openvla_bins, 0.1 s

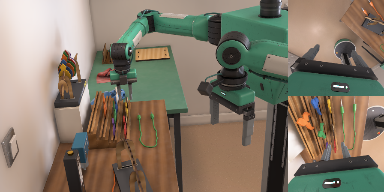R -80 4 1577, 8 90 42, 99 -10 4, 34. L 214 83 904, 7 90 44, -46 -36 81, 110. Camera 852, -7 -90 -43

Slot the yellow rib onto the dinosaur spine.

127 125 147 130 130 129 78 128 128 128 128 128 128 255
